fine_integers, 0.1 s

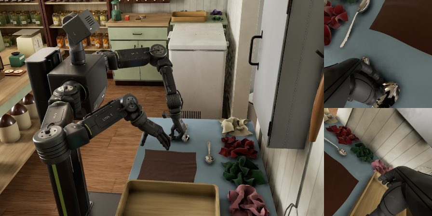R 422 -267 983, 0 0 -100, 100 0 0, 81, tips 13 -10 103, 18 89 104, 3 90 105, -11 90 102, -24 88 86. L 456 107 774, -45 14 -89, -84 27 47, 0, tips 14 -36 102, 20 -45 104, 4 -45 104, -8 -34 49, -18 -34 44. Base. Camera 596 -1253 1675, -13 87 -47, 99 13 -3
42248,-26667,98342,-22186,-22203,7,8060,1254,-1035,10329,1775,8899,10427,331,8962,10528,-1055,8990,10218,-2367,8784,8576,45588,10698,77406,16526,-22586,-5522,0,1357,-3571,10215,1997,-4520,10414,424,-4466,10375,-833,-3394,4857,-1817,-3382,4390,0,0,0

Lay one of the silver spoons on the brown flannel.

42259,-26649,98338,-22187,-22204,-1,8060,1252,-1034,10329,1776,8898,10428,330,8961,10529,-1056,8989,10218,-2367,8783,8577,45580,10639,77752,16531,-22587,-5525,0,1459,-4884,9610,1834,-3769,10112,421,-3805,10030,-839,-3425,4818,-1791,-3404,4340,3,8,-3
